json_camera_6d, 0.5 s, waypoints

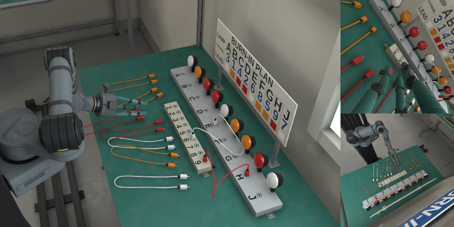R -118 -20 1577, 84 8 53, 33 -85 -40, 30. Base. Camera 1945, -2 -73 -68
{"arm": {"position": [-0.118, -0.020, 1.577], "rotation": [-0.423, -0.514, 0.746, 0.329, -0.854, -0.402], "gripper": 0.030}, "base": [0.000, 0.000, 0.000]}

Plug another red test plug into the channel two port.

{"arm": {"position": [-0.160, 0.001, 1.629], "rotation": [-0.352, -0.628, 0.694, 0.373, -0.774, -0.511], "gripper": 0.030}, "base": [0.000, 0.000, 0.000]}
